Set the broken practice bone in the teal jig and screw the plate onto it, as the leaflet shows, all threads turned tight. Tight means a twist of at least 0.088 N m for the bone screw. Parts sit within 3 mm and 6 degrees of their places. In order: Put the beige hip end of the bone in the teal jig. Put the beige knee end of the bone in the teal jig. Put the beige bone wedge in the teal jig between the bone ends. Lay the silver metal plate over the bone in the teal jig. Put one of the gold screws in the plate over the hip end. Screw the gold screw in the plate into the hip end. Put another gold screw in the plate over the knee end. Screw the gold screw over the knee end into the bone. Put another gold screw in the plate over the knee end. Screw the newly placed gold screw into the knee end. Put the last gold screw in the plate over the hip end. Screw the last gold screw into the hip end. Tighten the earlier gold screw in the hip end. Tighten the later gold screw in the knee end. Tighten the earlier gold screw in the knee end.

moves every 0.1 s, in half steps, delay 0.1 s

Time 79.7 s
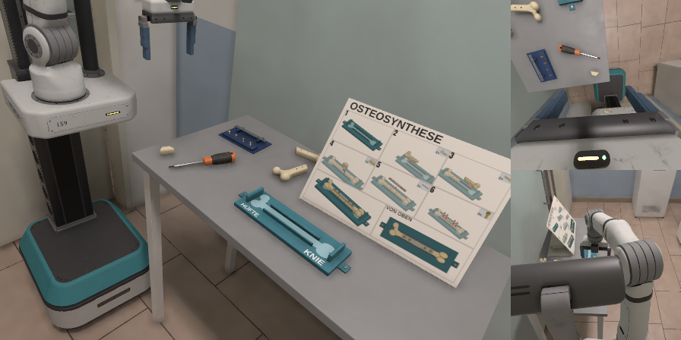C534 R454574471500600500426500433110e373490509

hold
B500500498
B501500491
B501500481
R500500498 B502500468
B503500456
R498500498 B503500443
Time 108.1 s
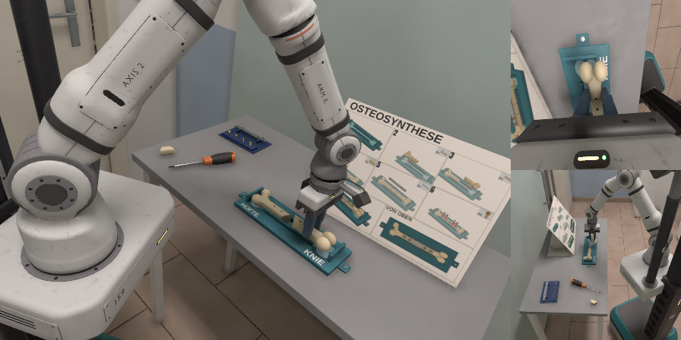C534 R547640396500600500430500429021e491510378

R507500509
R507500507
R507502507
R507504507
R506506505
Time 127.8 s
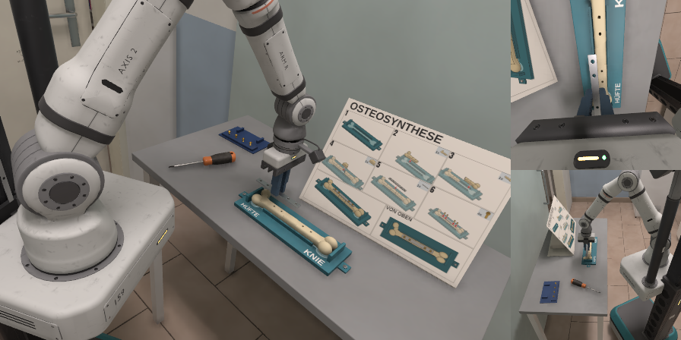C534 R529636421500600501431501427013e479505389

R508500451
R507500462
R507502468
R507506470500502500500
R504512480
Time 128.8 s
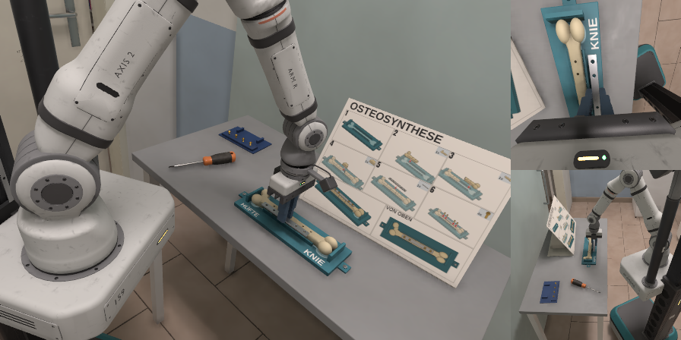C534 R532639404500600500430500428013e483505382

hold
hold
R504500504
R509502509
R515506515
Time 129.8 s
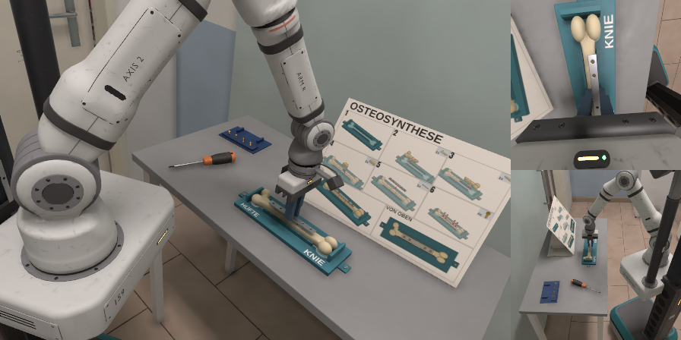C534 R537642409500600500430500428013e486509385

R504506504
R502506502
R500506500
R500504500
hold
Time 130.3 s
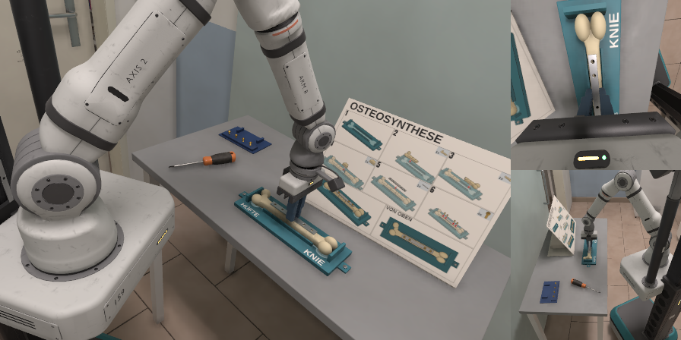C534 R538644410500600500430500428013e488510386

hold
R498498498
R496498498
hold
R498500500
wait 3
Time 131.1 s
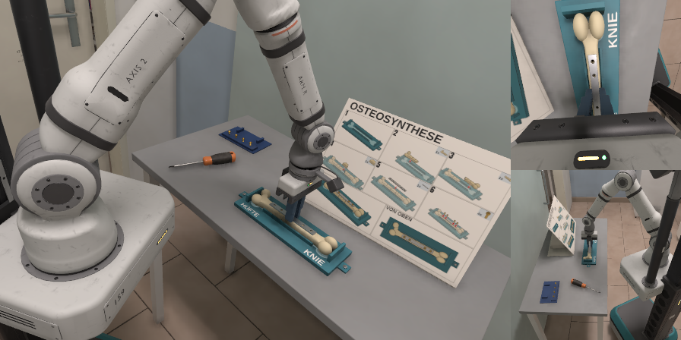C534 R538644410500600500430500428013e488510386

R500500500500500500511
hold
hold
hold
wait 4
R500484502500498500500
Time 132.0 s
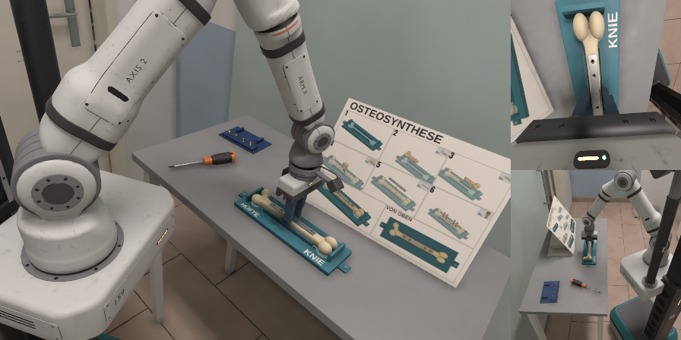C534 R538644410500600500430500428024e488510386

R497470510500490500500
R489464539500468500500
R480470570500442500497
R475482596500422500500
R470492608500412502500
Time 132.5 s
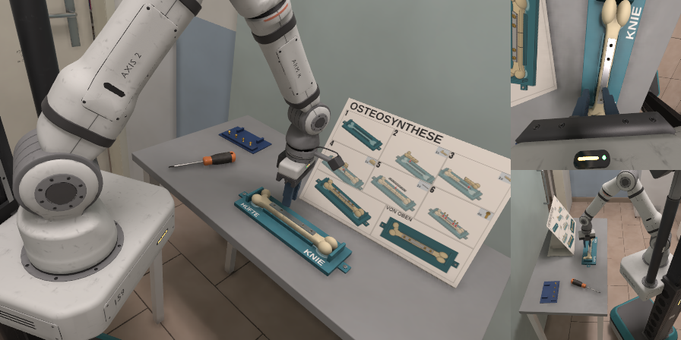C534 R535637420501600500454500411023e483507388

R470498614500408502500
R470500614500406500500
R470500614502406500500
R470500614502406500500
R470500614502406500500
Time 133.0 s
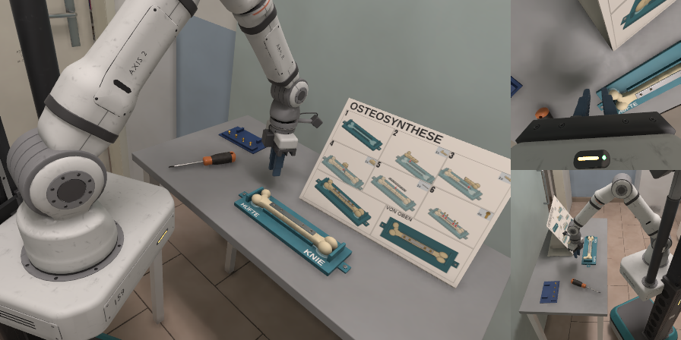C534 R526636450500600500536500407021e479511403

R468500612500406500500
R470500612500406500500
R470500612500406502500
R470500610502410502500
R473502604502416500500
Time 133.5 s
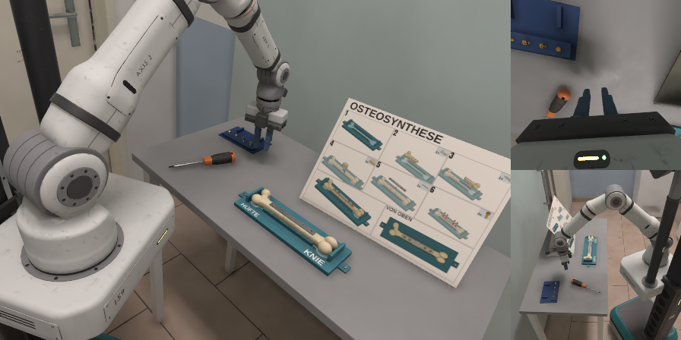C534 R518636479500600499594500467021e476519418

R479502582502430500500
R485502561500448500500
R488502543502462500500
R489502535502470500500
R491504531500474500500
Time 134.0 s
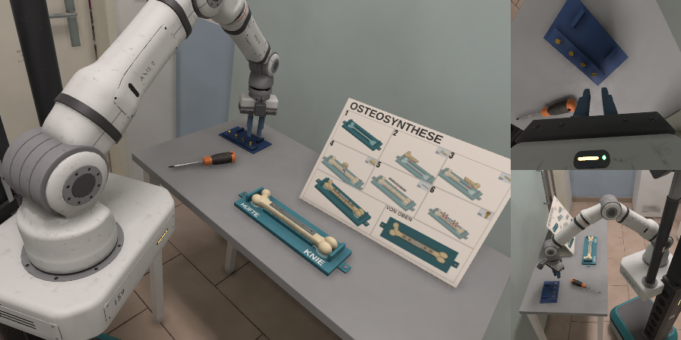C534 R512637498500600500598500521021e473529430

R494508528500478500500
R496514520500486500500
R497516510502492500500
R498514502
hold
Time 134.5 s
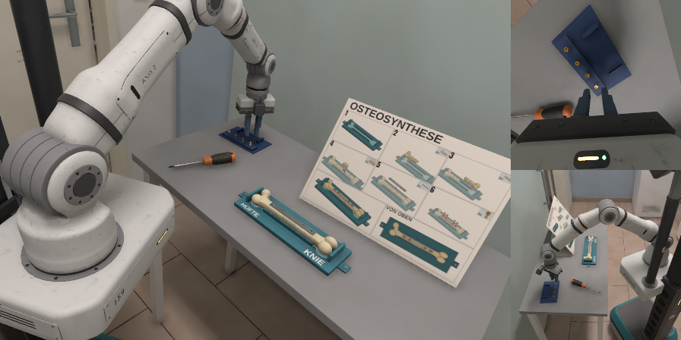C534 R511640502500600500595500532021e473532433

hold
hold
hold
R502514500
R504530500
R502534498
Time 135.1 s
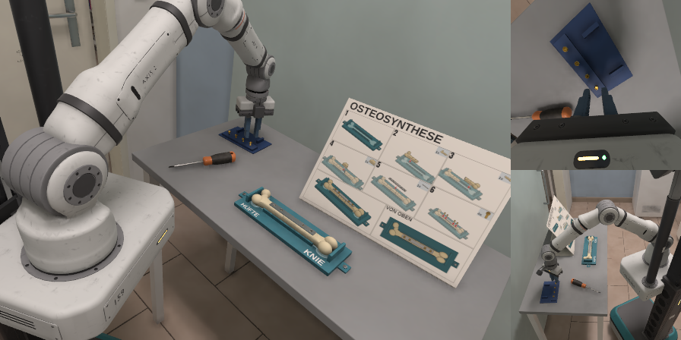C534 R511643502500600500595500532021e474534434

R500526500
R500514500
R500504500
hold
R500498500500500500479
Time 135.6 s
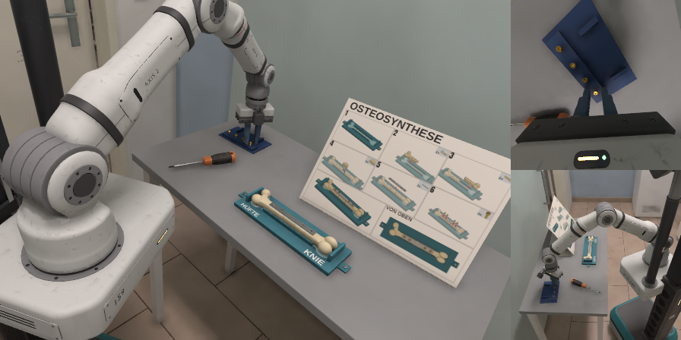C534 R512647502500600500595500532021e475536435

R500500500
hold
hold
hold
hold
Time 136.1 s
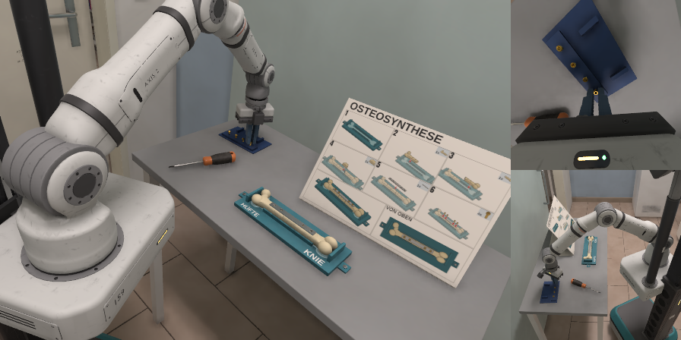C534 R512647502500600500595500532007e475536435

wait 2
R500480500
R500460496500498500500
R504436472500486500500
R509428441500468500500
R516444405500450500500
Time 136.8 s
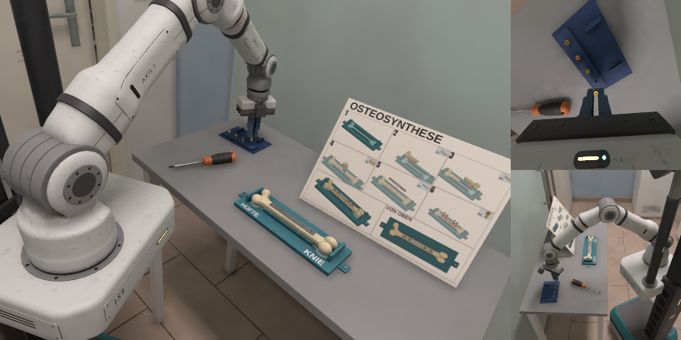C534 R512638498500600500592500539007e473531432

R521474379498436500500
R524494366498430500500
R524498364498428500500
R522498363500428500500
R522500365498428500500
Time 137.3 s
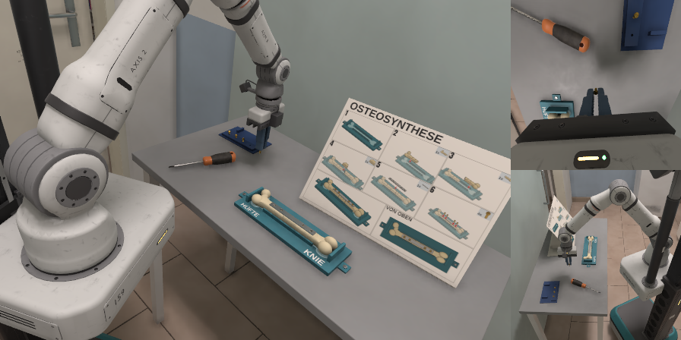C534 R519632463500600501549499587007e474512409

R522500365498426500500
R522500367498428500500
R521500379500434500500
R517500395500444500500
R513502423498458500500
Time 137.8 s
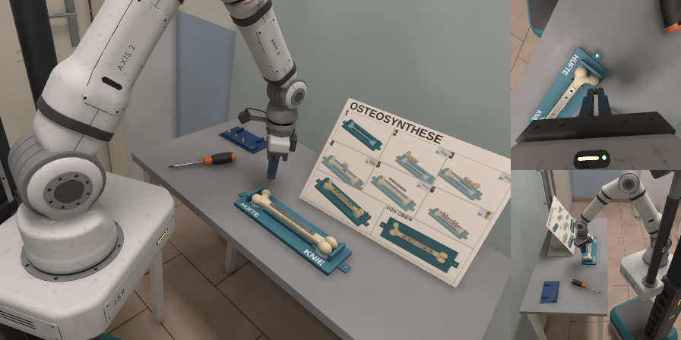C534 R525632433500600501496499600007e475505395

R509502449498470500500
R507504464498478500500
R507506468500484500500
R504512480500490500500
R501518492
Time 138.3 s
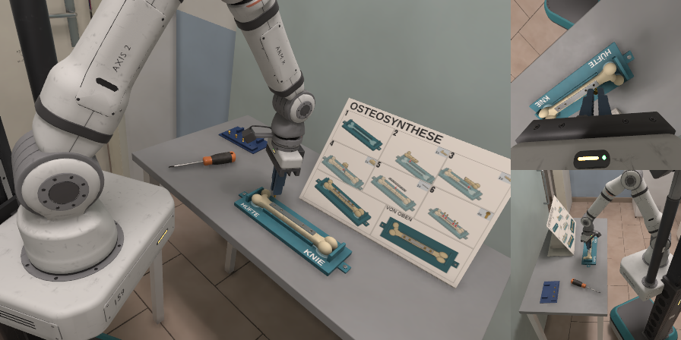C534 R527634420500600500473500596007e476504389

R500516500
R500506500
hold
hold
hold
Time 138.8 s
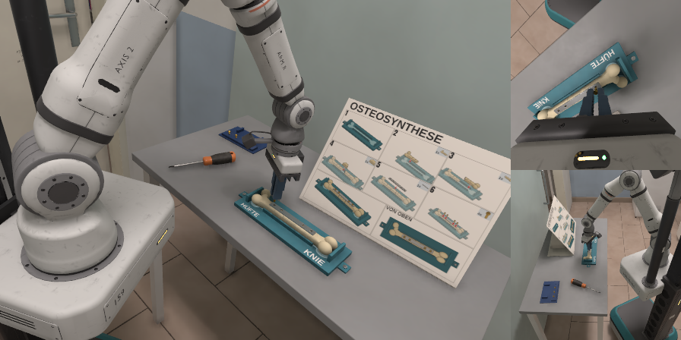C534 R527636420500600500472500596007e478505389

R500500500
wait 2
R500502500
R502506500
R504510500
R504510500
R502510500500498500500
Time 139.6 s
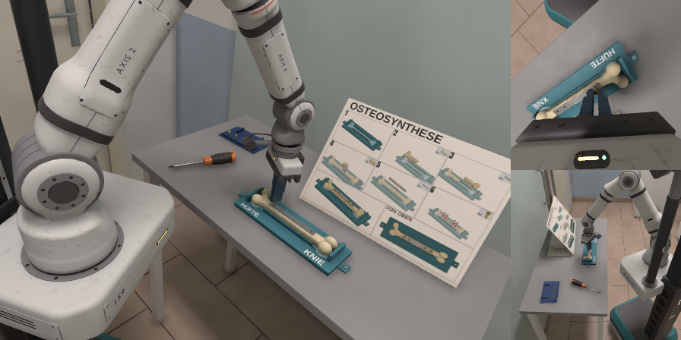C534 R528637420500600500472500596007e479505389

R500508500
R500508500
R500506500
R500506500
R498504500
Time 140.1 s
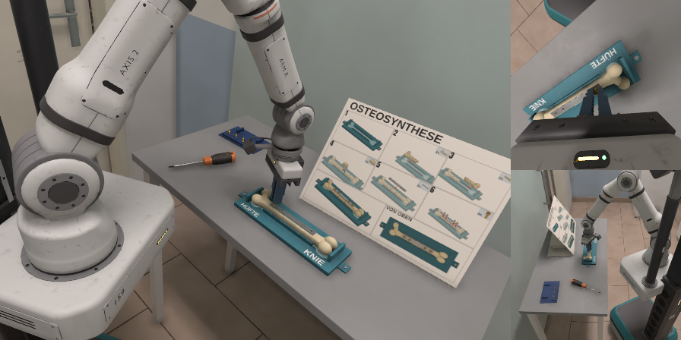C534 R528640420500600500471500596007e481507390

R498506500
R500506500
R500506500
R500506500
R500506500
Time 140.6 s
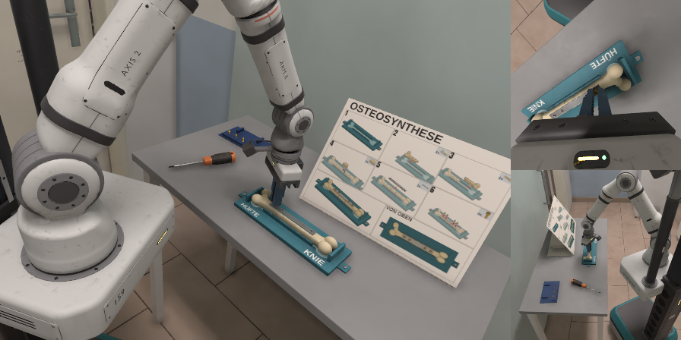C534 R528641420500600500471500596007e481507391

R500500500
hold
hold
hold
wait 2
R498500498500550500500
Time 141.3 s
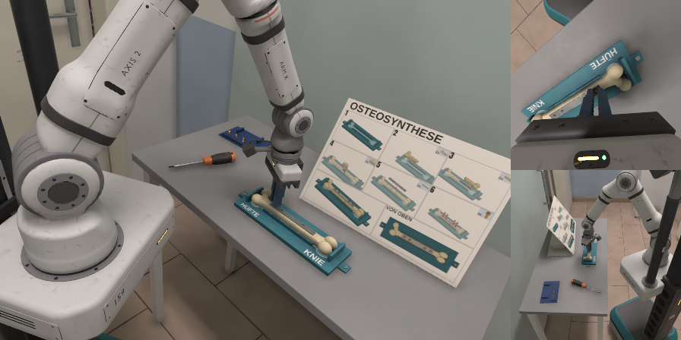C534 R528641420500600500471500596007e481507391

R498500498500600500500
R498500500500620500500
R500500500498620500500
R498500500498622502500
R498500500500624500500
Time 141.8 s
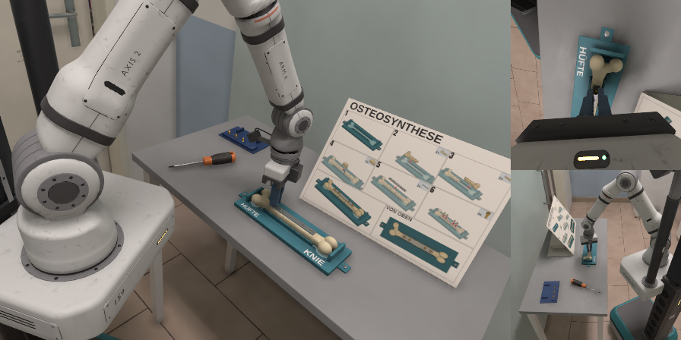C534 R528641420500600500556500583007e481507391

R500500500500622500500
R500500500500622500500
R500500500498622500500
R500500502498622500500
R500500502500622500500
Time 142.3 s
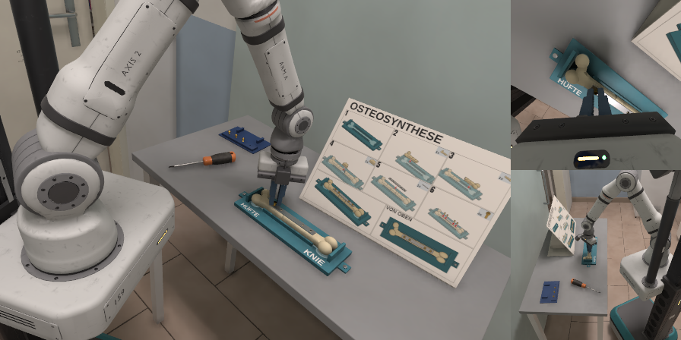C534 R527641420500600499597500476007e482507391

R500500500500624500500
R500500500500624500500
R500500500500622500500
R500500500498622500500
R500500500498622500500
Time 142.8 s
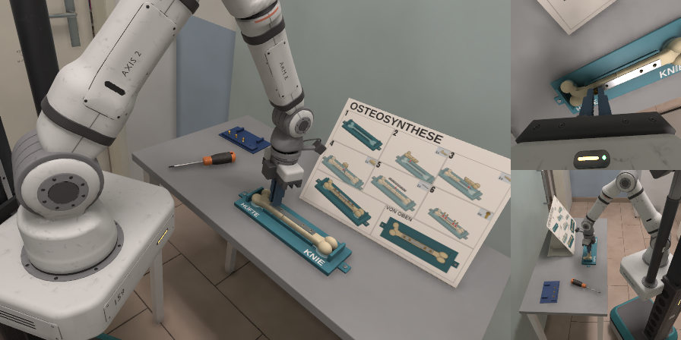C534 R527641420500600500532500405007e482507391

R500500502500622500500
R500500500500622498500
R502500500500622498500
R502500500500622500500
R500500500500624500500
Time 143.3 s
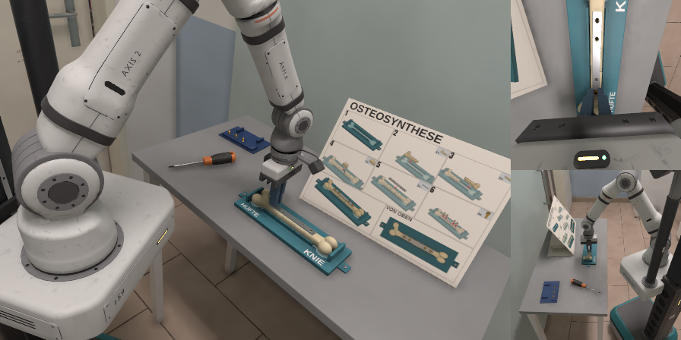C534 R528641420500600500422500437007e482508391

R500500500500624500500
R500500500500622500500
R500500498498622500500
R500500498498622500500
R500500500500616500510
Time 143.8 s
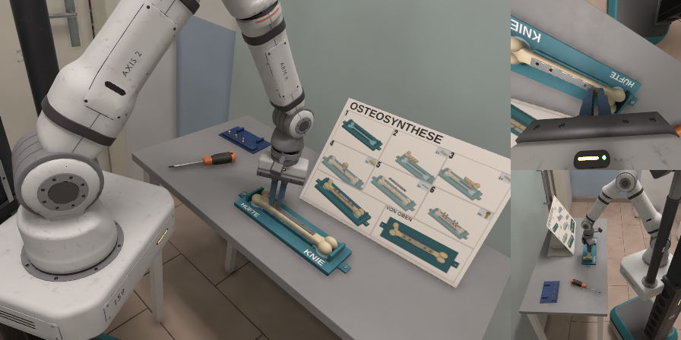C534 R528642420500600500409500542007e482508391

R500500500500574500505
R500500500500528500500
hold
hold
hold
R500498500500450500500
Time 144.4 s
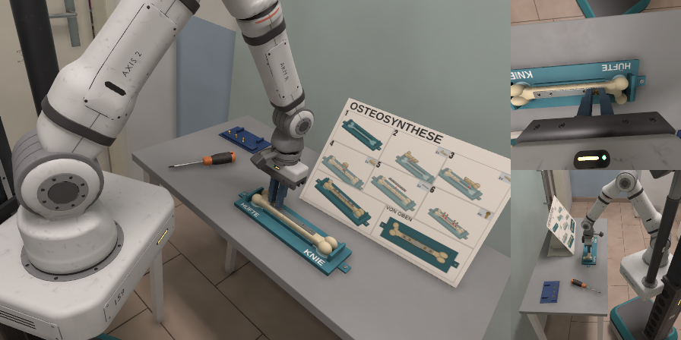C534 R528642420500600500428500569012e482508391

R498496500500402500500
R498496500500380500500
R500498500500378500500
R500498500500378500500
R500498500500378500500
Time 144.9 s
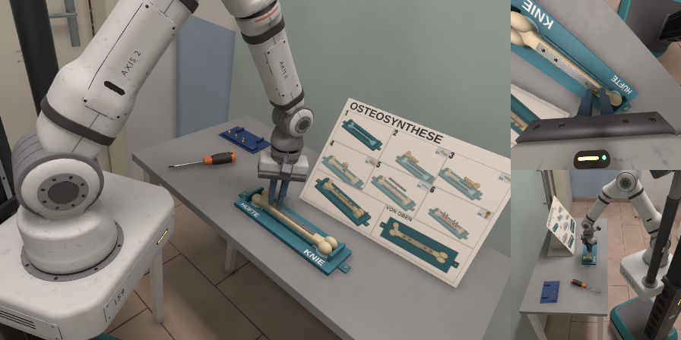C534 R528641420500600500403500476012e481507391

R500500500500378500500
R500500500500376502500
R500500500500376502500
R500500500500378500500
R500500500502378500500
